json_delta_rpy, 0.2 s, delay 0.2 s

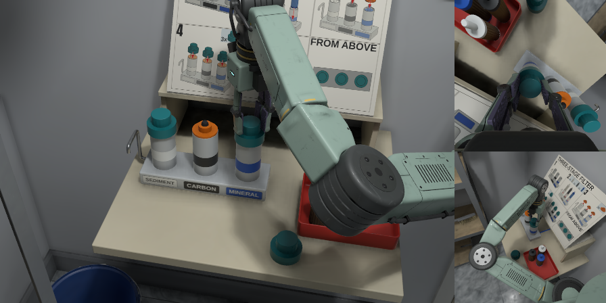R 656 22 172, 0 0 -100, 67 74 0, 38. Base. Camera 398 799 791, 28 -71 -65, -93 -38 1

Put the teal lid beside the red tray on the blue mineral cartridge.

{"arm": {"position": {"x": -1.1, "y": -0.3, "z": -0.2}, "rotation": {"roll": 0.0, "pitch": 0.0, "yaw": -24.3}, "grip": 0.24}}
